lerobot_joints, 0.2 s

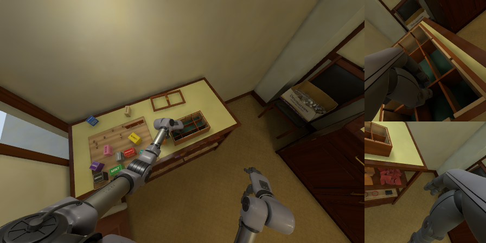R joints -18 0 137 0 -82 0, 350 -270 1103, 0 0 -100, 100 0 0, 96, tips 15 -12 123, 26 105 124, 5 106 125, -16 106 122, -40 102 103. L joints 25 -1 56 35 -56 -62, 572 170 906, 5 -5 -100, -67 74 -7, 0, tips 15 -41 123, 21 -53 125, 5 -53 124, -12 -42 56, -28 -40 51. Torso joints 688. Base. Camera 221 22 1783, 44 16 -88, 34 -94 0
{"right_j1.pos": -18.2, "right_j2.pos": -0.2, "right_j3.pos": 137.3, "right_j4.pos": -0.1, "right_j5.pos": -82.2, "right_j6.pos": -0.1, "right_grip.pos": 100, "right_thumb_x.pos": 15.0, "right_thumb_y.pos": -12.0, "right_thumb_z.pos": 123.1, "right_index_x.pos": 25.9, "right_index_y.pos": 105.4, "right_index_z.pos": 124.4, "right_middle_x.pos": 5.0, "right_middle_y.pos": 106.2, "right_middle_z.pos": 125.3, "right_ring_x.pos": -16.1, "right_ring_y.pos": 106.2, "right_ring_z.pos": 121.7, "right_little_x.pos": -39.7, "right_little_y.pos": 102.0, "right_little_z.pos": 103.2, "left_j1.pos": 24.7, "left_j2.pos": -0.6, "left_j3.pos": 55.7, "left_j4.pos": 35.2, "left_j5.pos": -55.8, "left_j6.pos": -61.7, "left_grip.pos": 0, "left_thumb_x.pos": 14.7, "left_thumb_y.pos": -40.5, "left_thumb_z.pos": 123.0, "left_index_x.pos": 21.0, "left_index_y.pos": -53.2, "left_index_z.pos": 124.7, "left_middle_x.pos": 5.0, "left_middle_y.pos": -52.7, "left_middle_z.pos": 124.4, "left_ring_x.pos": -11.7, "left_ring_y.pos": -42.5, "left_ring_z.pos": 55.7, "left_little_x.pos": -27.7, "left_little_y.pos": -39.8, "left_little_z.pos": 51.0, "t1.pos": 688.3, "forward.pos": 0.0, "left.pos": 0.0, "turn_left.pos": 0.0}

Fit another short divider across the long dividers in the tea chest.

{"right_j1.pos": -18.2, "right_j2.pos": -0.2, "right_j3.pos": 137.3, "right_j4.pos": -0.1, "right_j5.pos": -82.2, "right_j6.pos": -0.1, "right_grip.pos": 100, "right_thumb_x.pos": 15.0, "right_thumb_y.pos": -11.9, "right_thumb_z.pos": 123.1, "right_index_x.pos": 25.9, "right_index_y.pos": 105.4, "right_index_z.pos": 124.4, "right_middle_x.pos": 5.0, "right_middle_y.pos": 106.2, "right_middle_z.pos": 125.3, "right_ring_x.pos": -16.1, "right_ring_y.pos": 106.2, "right_ring_z.pos": 121.8, "right_little_x.pos": -39.7, "right_little_y.pos": 102.0, "right_little_z.pos": 103.2, "left_j1.pos": 24.9, "left_j2.pos": -0.6, "left_j3.pos": 54.9, "left_j4.pos": 35.4, "left_j5.pos": -55.3, "left_j6.pos": -62.1, "left_grip.pos": 0, "left_thumb_x.pos": 15.7, "left_thumb_y.pos": -50.5, "left_thumb_z.pos": 120.0, "left_index_x.pos": 21.0, "left_index_y.pos": -48.2, "left_index_z.pos": 122.7, "left_middle_x.pos": 5.0, "left_middle_y.pos": -47.7, "left_middle_z.pos": 122.4, "left_ring_x.pos": -11.6, "left_ring_y.pos": -42.5, "left_ring_z.pos": 55.6, "left_little_x.pos": -27.3, "left_little_y.pos": -39.5, "left_little_z.pos": 51.4, "t1.pos": 688.4, "forward.pos": 0.1, "left.pos": -0.1, "turn_left.pos": 0.0}
